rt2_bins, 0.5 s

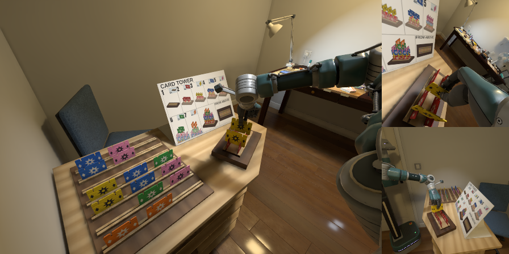R 266 -629 151, -1 -4 -100, -17 -98 5, 0, tips 15 40 124, 24 52 125, 6 52 125, -10 43 56, -22 41 51. Base. Camera 253 30 544, 29 -78 -56, -93 -36 2

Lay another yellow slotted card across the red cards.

0 129 128 119 130 126 129 255 128 128 128 128 127 128 128 128 128 128 128 128 128 128 128 128 128 128
